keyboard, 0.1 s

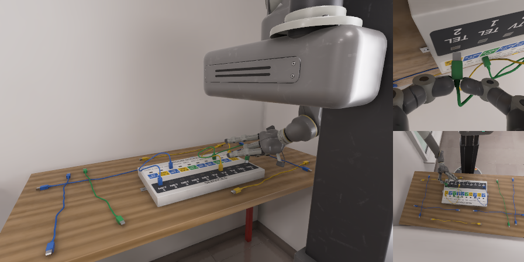R 220 317 900, -57 56 60, -82 -33 -47, 7, tips 0 -18 159, 30 125 156, 0 12 161, -30 126 155. Base. Camera 404, 0 23 97, 100 1 0

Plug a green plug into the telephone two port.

> f2 x7
